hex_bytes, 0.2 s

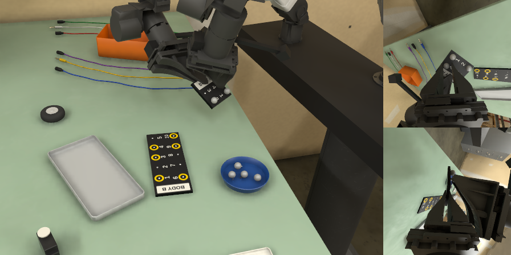R 39 465 786, 47 51 -72, 41 -85 -34, 5. L 80 462 783, -23 91 33, -2 34 -94, 20. Camera 563, 2 60 80, 100 -3 0

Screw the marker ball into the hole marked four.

8017F27FD80F8067FEFFF8127FD8508237DE701ACA
